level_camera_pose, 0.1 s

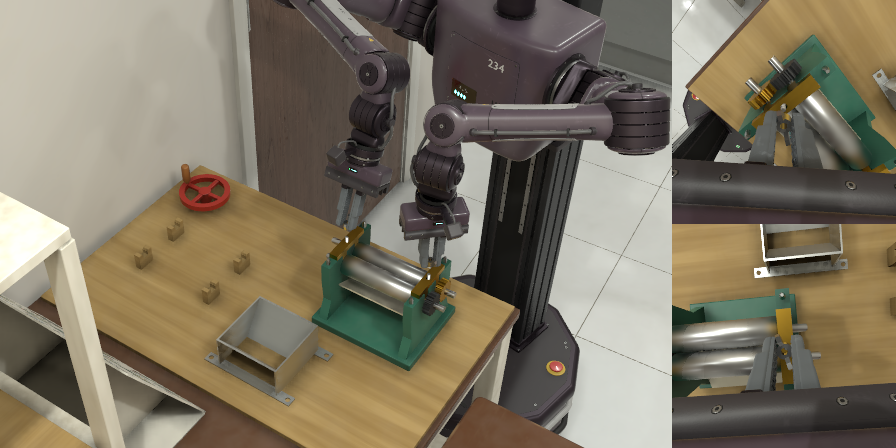R 25 1206 1328, -21 93 -31, -83 0 56, 13. L 171 1210 1233, 0 100 0, -99 0 -17, 13. Base. Camera 1432, 0 67 74, 100 0 0
R506802582479593469417500556013 L543802558500600500401500483013 B500500500

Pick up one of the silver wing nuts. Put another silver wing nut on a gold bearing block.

R506803582479593469417500555000 L543802558500600500401500483000
